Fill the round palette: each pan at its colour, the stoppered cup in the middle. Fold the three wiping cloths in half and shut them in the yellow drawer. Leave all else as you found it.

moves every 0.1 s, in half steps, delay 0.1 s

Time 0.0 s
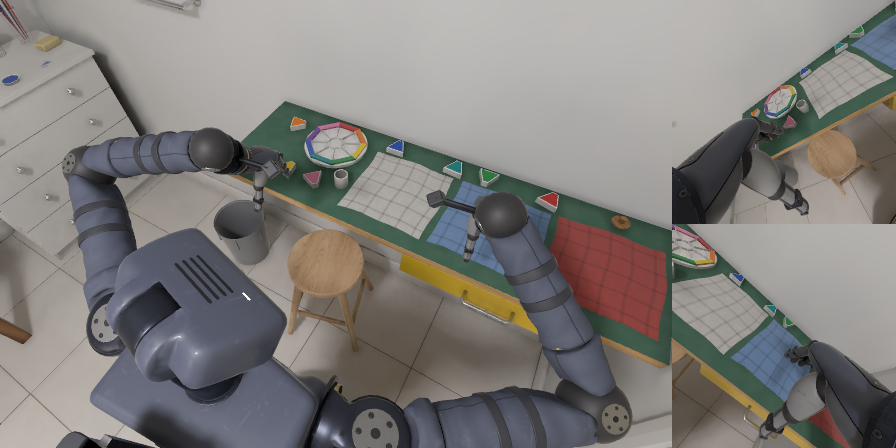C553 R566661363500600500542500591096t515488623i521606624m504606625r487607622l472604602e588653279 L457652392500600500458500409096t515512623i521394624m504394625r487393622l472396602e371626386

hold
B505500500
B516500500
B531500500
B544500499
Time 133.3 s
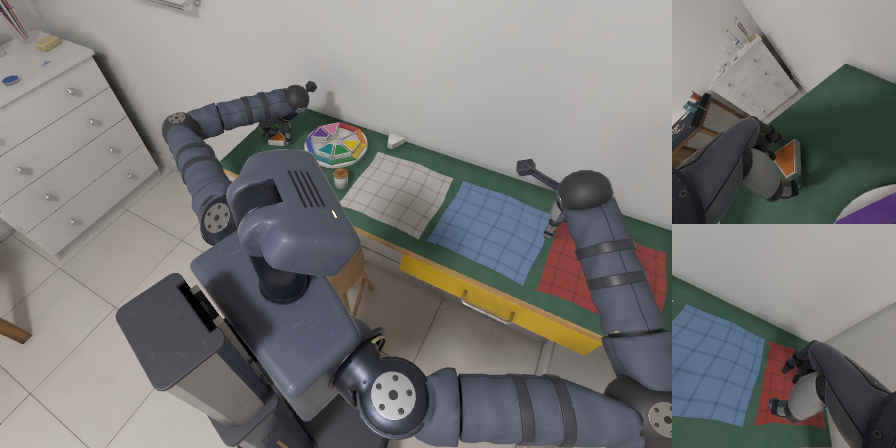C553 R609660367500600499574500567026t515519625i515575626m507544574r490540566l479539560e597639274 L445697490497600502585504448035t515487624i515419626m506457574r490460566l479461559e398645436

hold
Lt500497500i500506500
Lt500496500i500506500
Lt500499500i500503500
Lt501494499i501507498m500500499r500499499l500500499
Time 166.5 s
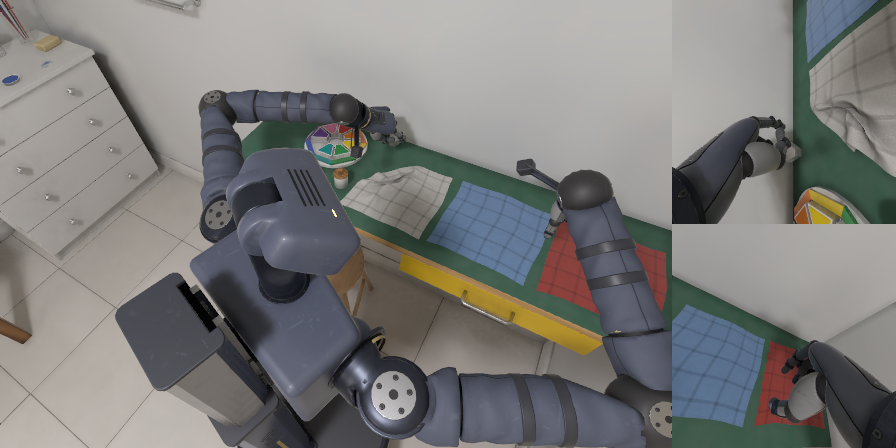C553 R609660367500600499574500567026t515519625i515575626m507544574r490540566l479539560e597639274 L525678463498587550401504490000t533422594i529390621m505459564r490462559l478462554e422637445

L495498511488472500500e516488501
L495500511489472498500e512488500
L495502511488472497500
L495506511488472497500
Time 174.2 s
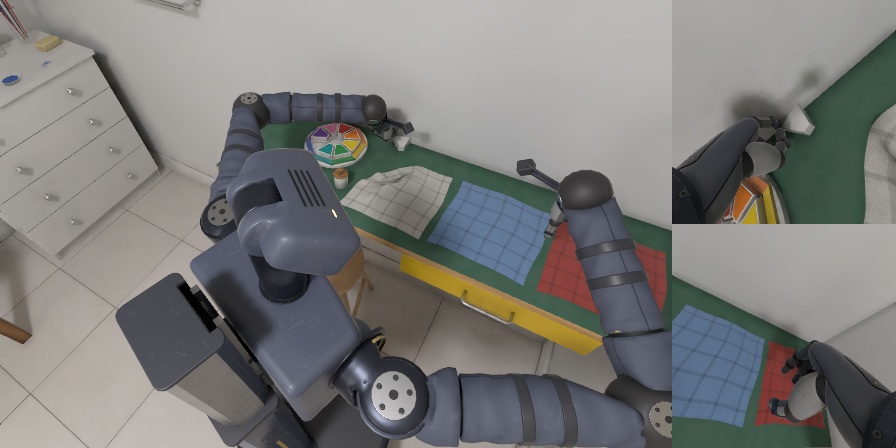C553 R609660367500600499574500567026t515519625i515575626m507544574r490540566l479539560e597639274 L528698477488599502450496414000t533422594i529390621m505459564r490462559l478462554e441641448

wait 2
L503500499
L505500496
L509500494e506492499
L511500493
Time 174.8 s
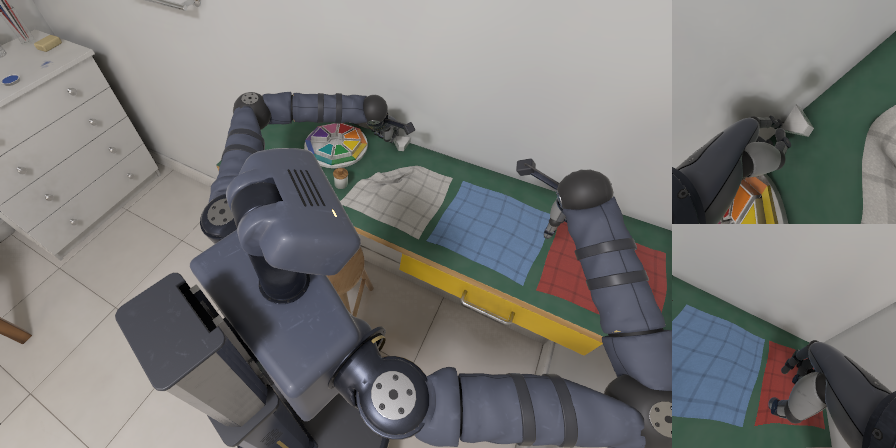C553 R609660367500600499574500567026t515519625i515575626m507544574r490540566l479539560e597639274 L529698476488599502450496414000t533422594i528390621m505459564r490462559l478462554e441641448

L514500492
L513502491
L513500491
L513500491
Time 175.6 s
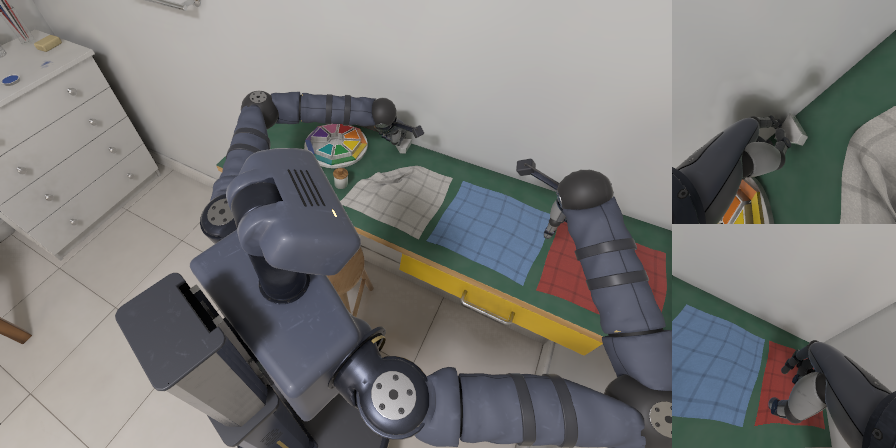C553 R609660367500600499574500567026t515519625i515575626m507544574r490540566l479539560e597639274 L535698473488599502450496414000t533422594i529390621m505459564r490462559l478462554e447640447

L507498485
L506498487
L504500486
L502500485
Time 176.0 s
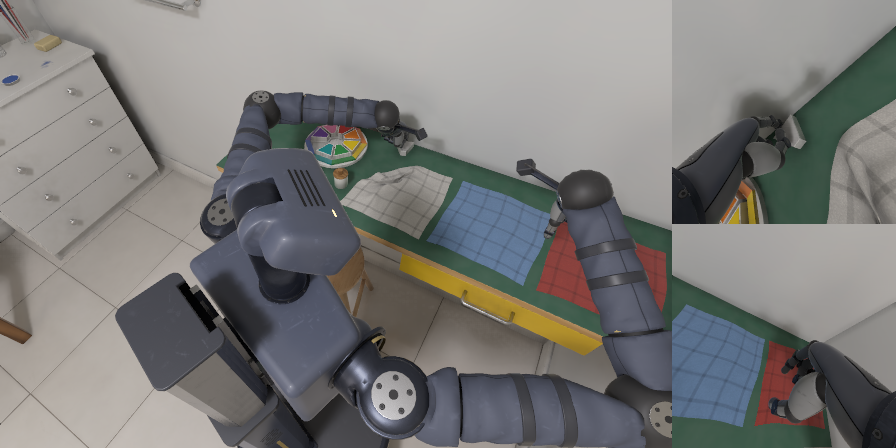C553 R609660367500600499574500567026t515519625i515575626m507544574r490540566l479539560e597639274 L536698470488599502450496414000t533422594i529390621m505459564r490462559l478462554e448640447

L502500485i499500500
L501500484
L499500483
L498498485
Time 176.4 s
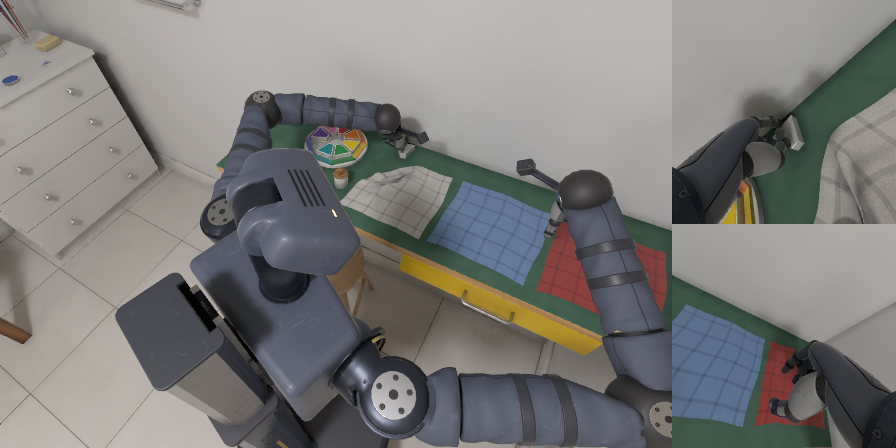C553 R609660367500600499574500567026t515519625i515575626m507544574r490540566l479539560e597639274 L536698467488599502450496414000t533422594i528390621m505459564r490462559l478462554e449640447

L496498488
L495500490
L495500490
Li501500500
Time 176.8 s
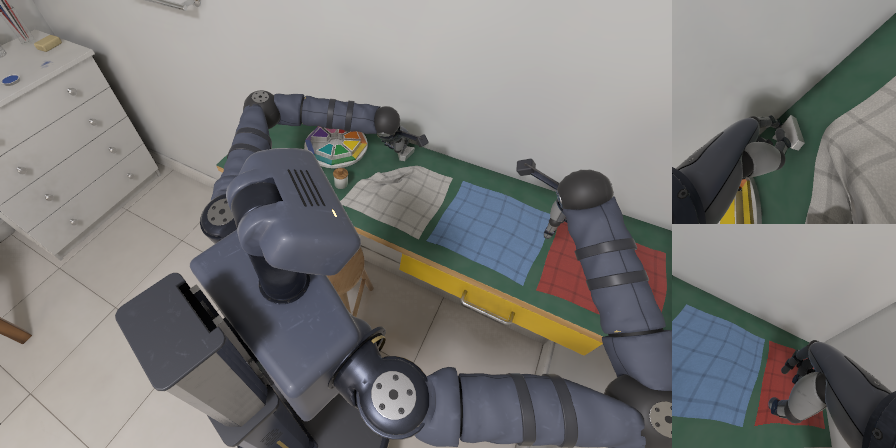C553 R609660367500600499574500567026t515519625i515575626m507544574r490540566l479539560e597639274 L536698464488599502450496414000t533422594i528390621m505459564r490462559l478462554e448640447

hold
L498500499
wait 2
L501494503i500501501
L502486504502500501500e504486498
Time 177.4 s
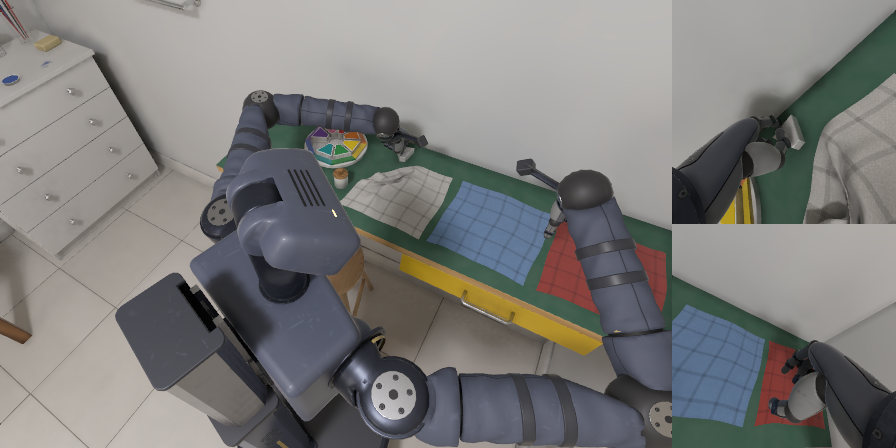C553 R609660367500600499574500567026t515519625i515575626m507544574r490540566l479539560e597639274 L535698463488599502450496414000t533422594i529390621m505459564r490462559l478462554e448640447

L502478504505500503500
L502474501506502506500
L501474498507502507500
L501474498507500507500
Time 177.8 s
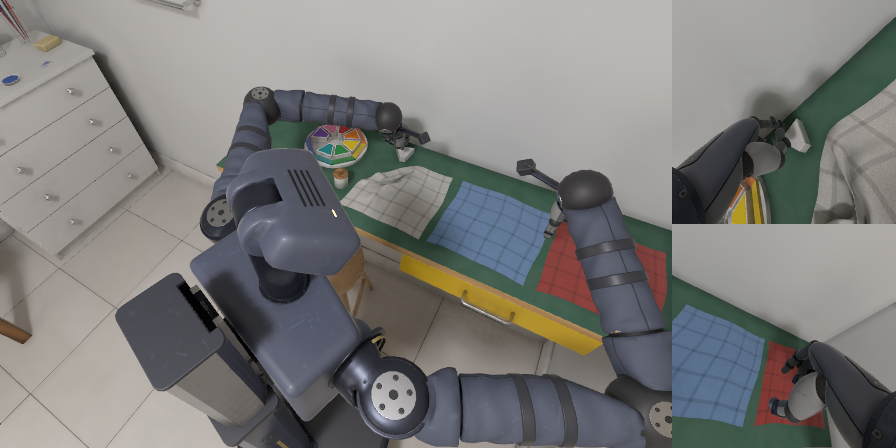C553 R609660367500600499574500567026t515519625i515575626m507544574r490540566l479539560e597639274 L536693464485599506449497414000t533422594i529391622m505459564r490462559l478462554e449637447

L501476498506500506500
L501480498505500503500
L501490498503500502500
hold
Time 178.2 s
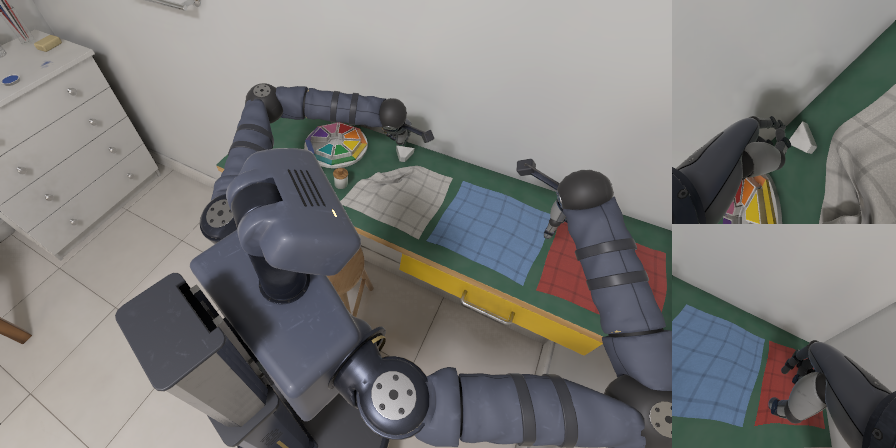C553 R609660367500600499574500567026t515519625i515575626m507544574r490540566l479539560e597639274 L536688464482598510449499414000t533422594i529391622m505459564r490462559l478462554e451634446

hold
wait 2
Lt500502503i499500500
Lt499515515i496500500m501500502r500500501
Lt493544530i492502502m501499505l501500501
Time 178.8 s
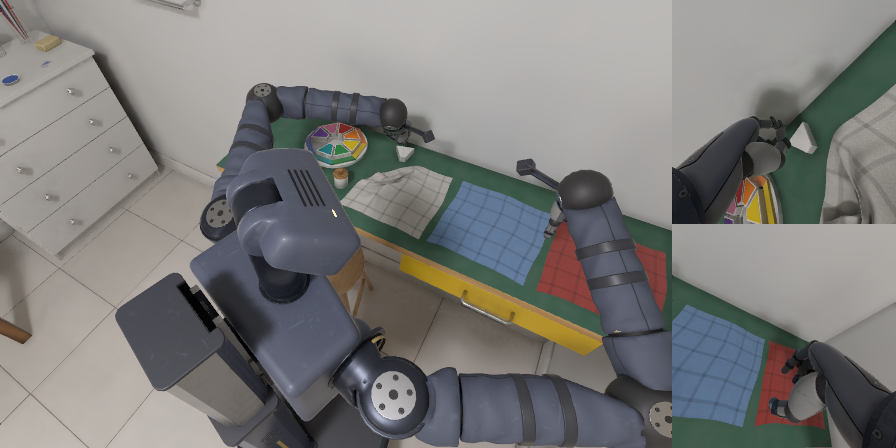C553 R609660367500600499574500567026t515519625i515575626m507544574r490540566l479539560e597639274 L536688464481598510449499414000t533424596i528391622m505459564r490462559l478462554e451634446

Lt488569527i491504502m501498507r500499504l501500503
Lt487569513i493504502m501499506r500499504
Lt489543500i494503500m500498505l500499504
Lt493522496m500498504
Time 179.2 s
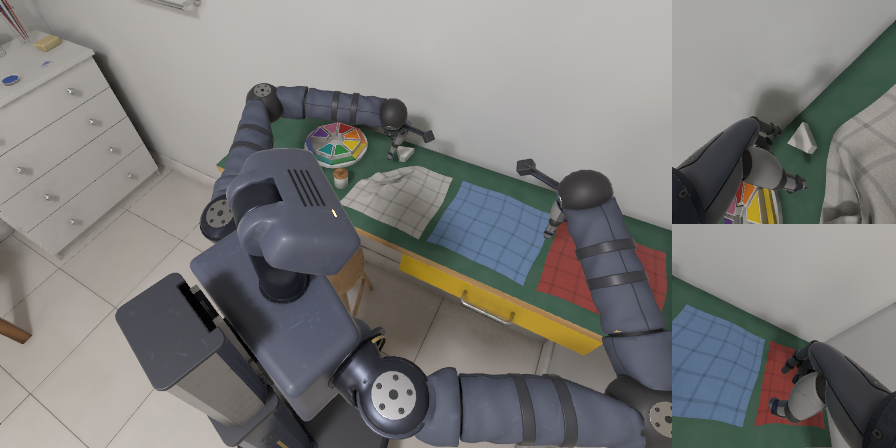C553 R609660367500600499574500567026t515519625i515575626m507544574r490540566l479539560e597639274 L536688464481598510449499414047t522489628i519395624m506458571r490462562l479462557e451634446

Lt496510497r500499501l501499501
Lr500499501l501499501
Lr500499501
Lr500499502
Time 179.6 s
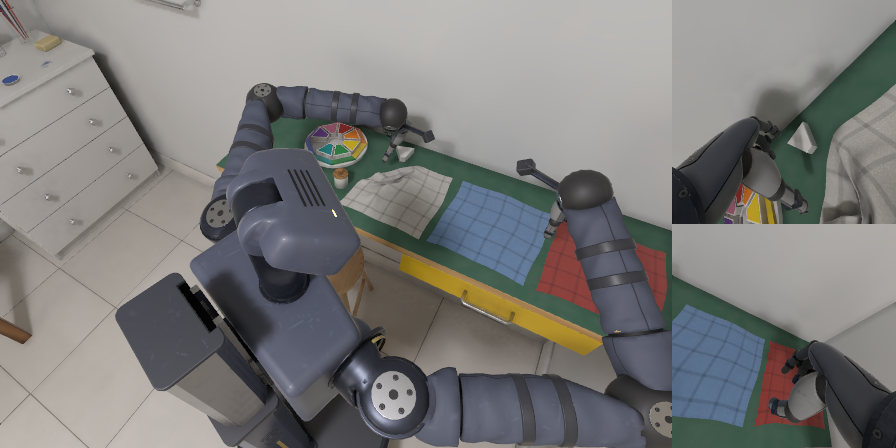C553 R609660367500600499574500567026t515519625i515575626m507544574r490540566l479539560e597639274 L536688464481598510449499414071t515511623i515395623m506456574r490461564l479461559e451634446

hold
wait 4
L503500499502498504500t500495501i500504501
L506500499505496508500t500485501i500517502
L508498498507494511500t500484501i500518502
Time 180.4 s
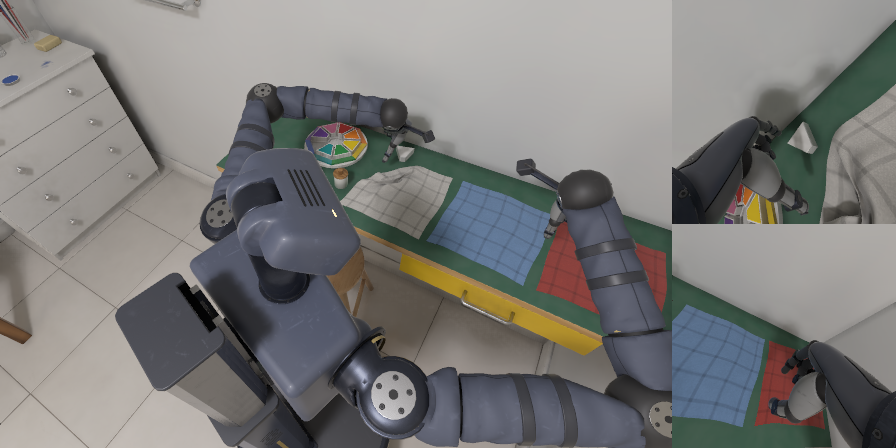C553 R609660367500600499574500567026t515519625i515575626m507544574r490540566l479539560e597639274 L536688464480598510450499414070t515511623i515396624m506456575r490460566l479461560e452634446

L511498498509492515500t500488500i500514501
L514498497511492516500i500505500
L515498495510490518500t500497500
L514498497510490518500t500492500i500506500m500500498r500500499l500500499
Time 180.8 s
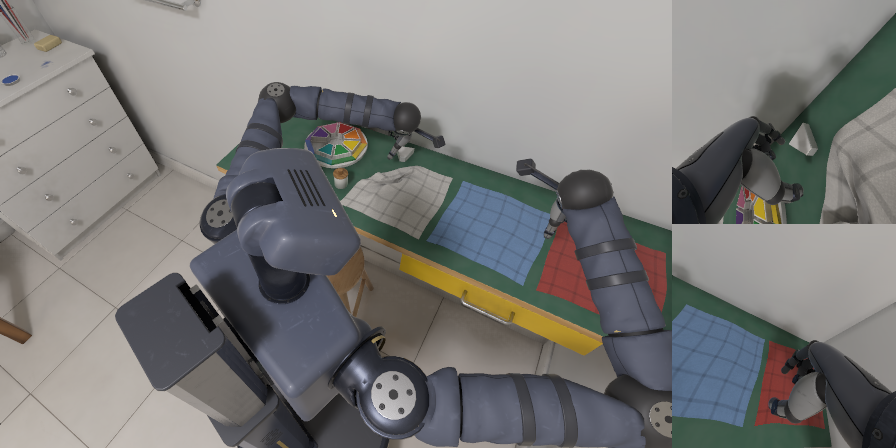C553 R609660367500600499574500567026t515519625i515575626m507544574r490540566l479539560e597639274 L538688464470594515454500411044t515494624i515415626m506456575r490460566l479461560e461632444

L514500497510492518500t500497500i500502500m500500499r499500500
L514500497510492518500t500493500i500507500m500500499r500500499l500500499
L514500497510490518500t500502500i500497500m500500501r500500501l500500501
L514500497509490520500t500502500e555498473
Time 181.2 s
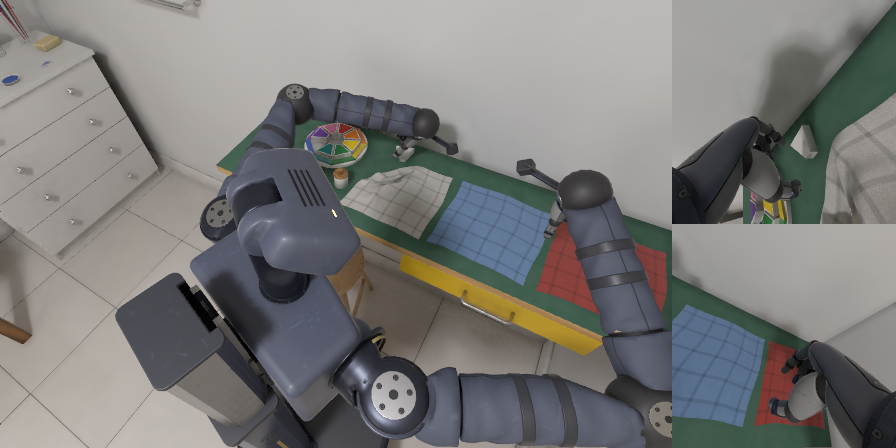C553 R609660367500600499574500567026t515519625i515575626m507544574r490540566l479539560e597639274 L540687463456588519461500408036t515489624i515419626m506456573r490460565l479460559e472632440

L514500497507490519500e551496471
L513500499507492519500
L512502500509492520500
L512506503509494520500
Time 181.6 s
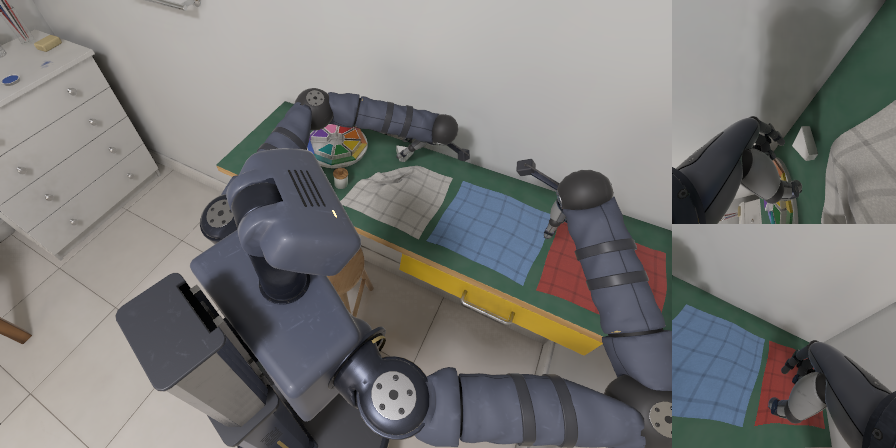C553 R609660367500600499574500567026t515519625i515575626m507544574r490540566l479539560e597639274 L543687463443580520467500405039t515490624i515416626m506456574r490460566l479460560e483632434

L513508506507496519500
L510512511506496520500
L507516511508498521500
L506516513508500521500
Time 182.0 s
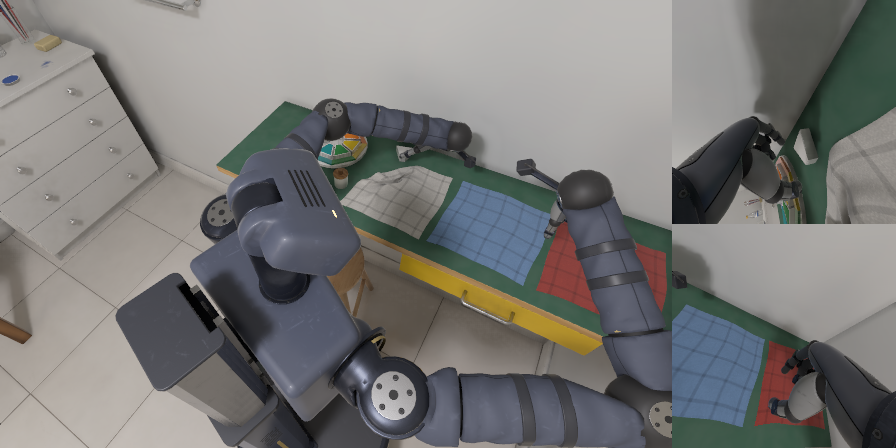C553 R609660367500600499574500567026t515519625i515575626m507544574r490540566l479539560e597639274 L545689464431569521471501404040t515490624i515416626m506456574r490460566l479460560e493635428

L506516513505500518500
L504512509504500512500
L503508507503502507500
L501502503502500504500
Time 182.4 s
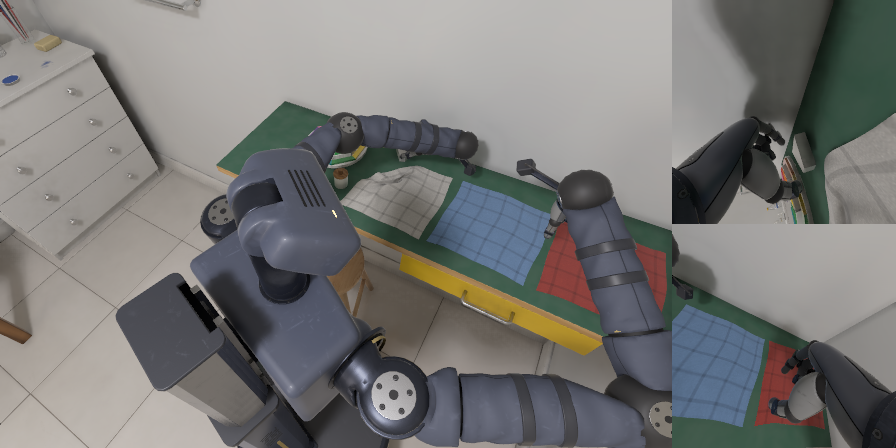C553 R609660367500600499574500567026t515519625i515575626m507544574r490540566l479539560e597639274 L546691467423559523472501404040t515490624i515416626m506456574r490460566l479460560e499641423

hold
hold
hold
hold
hold
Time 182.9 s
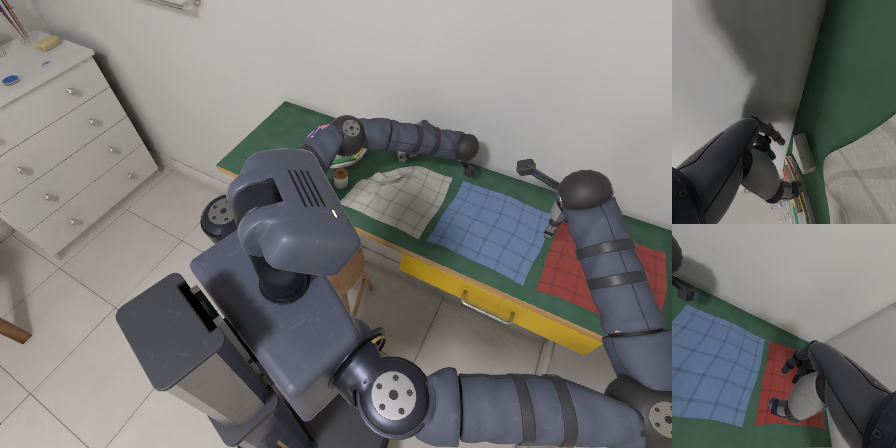C553 R609660367500600499574500567026t515519625i515575626m507544574r490540566l479539560e597639274 L546692467421557524472501404040t515490624i515416626m506456574r490460566l479460560e500642422

L499500502
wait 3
L500506500500502500500
L500512500
L500516500
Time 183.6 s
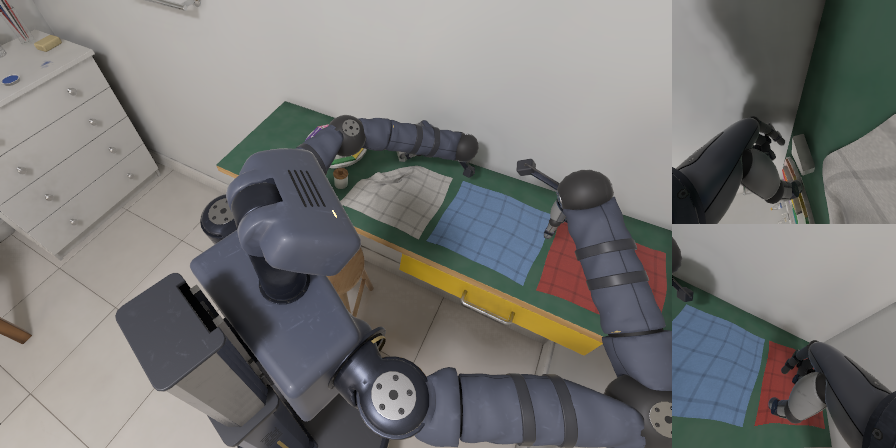C553 R609660367500600500574500567026t515519625i515575626m507544574r490540566l479539560e597639274 L546693467421557525471501404040t515490624i515416626m506456574r490460566l479460560e500642423

L500518500498502499500
L499520497
L499518497
L501514498
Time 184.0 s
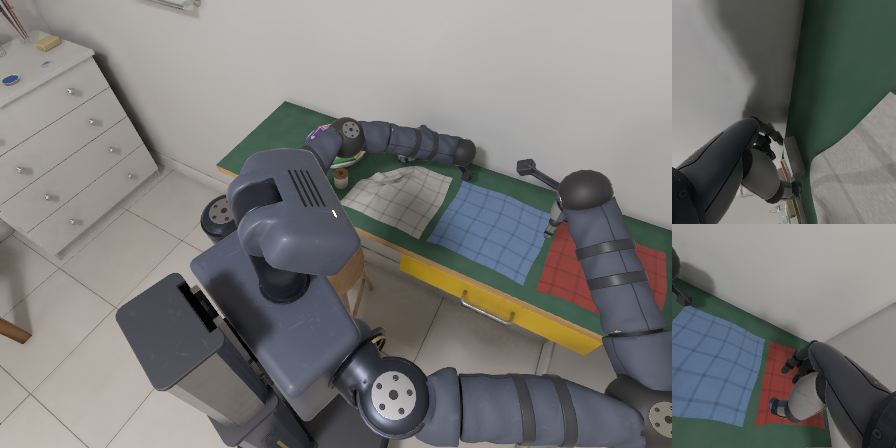C553 R609660367500600499574500567026t515519625i515575626m507544574r490540566l479539560e597639274 L546697467422557525470501405040t515490624i515416626m506456574r490460566l479460560e500644423

L500510500
L500506500501502498500
hold
L500498500500500500500
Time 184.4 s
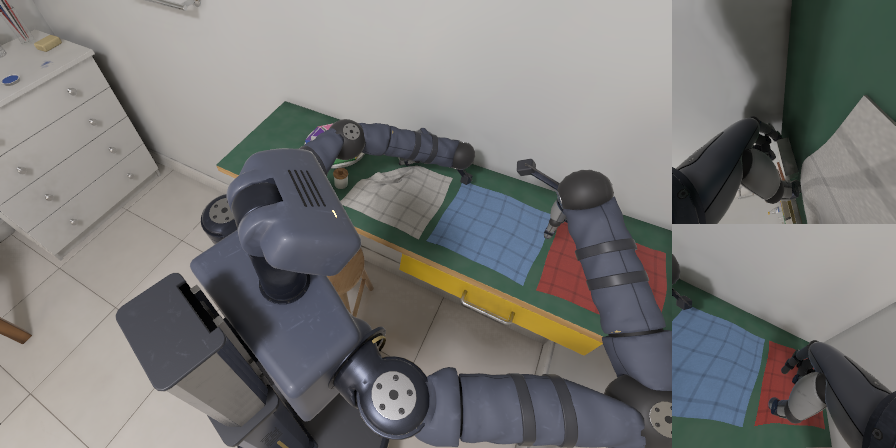C553 R609660367500600499574500567026t515519625i515575626m507544574r490540566l479539560e597639274 L546699467422557526469501405040t515490624i515416626m506456574r490460566l479460560e500645423

hold
L500500500
Lt500495500i500504500
hold
